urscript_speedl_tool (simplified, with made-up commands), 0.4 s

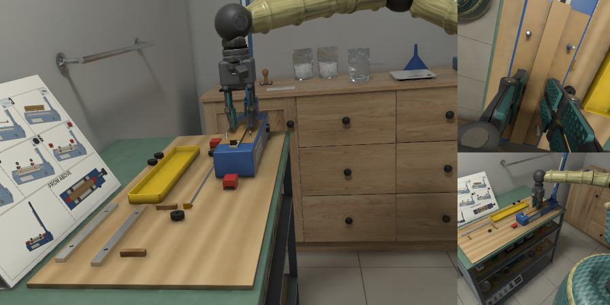R 8 253 1151, 0 100 0, -99 0 16, 32. Base. Camera 353, -3 28 96, 100 10 0

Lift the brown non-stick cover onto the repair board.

speedl(in_tool([-0.001, 0.000, 0.018, 0.00, 0.00, 0.00]), a=5)
rq_move(183)
set_base([0.000, 0.000, 0.000])
